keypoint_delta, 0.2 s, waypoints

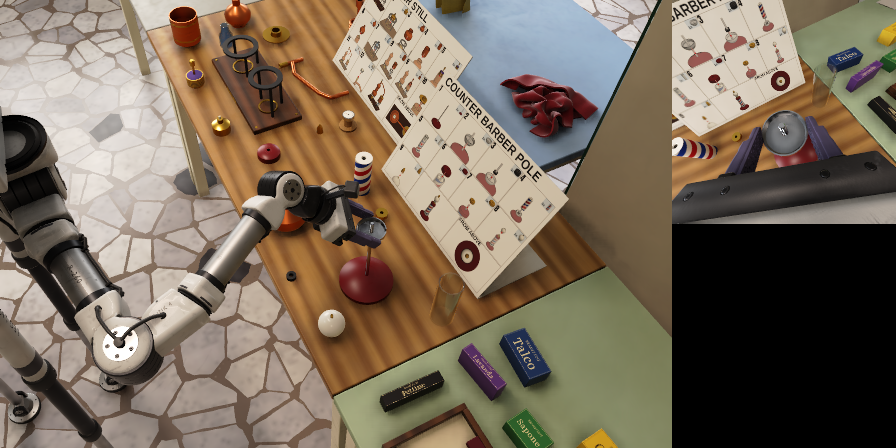R 83 981 726, 74 66 12, 17 -1 -99, 59. Base. Camera 1180, 1 80 60, 100 -2 0

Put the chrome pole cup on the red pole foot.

R500541501501500490498500510 B500500500
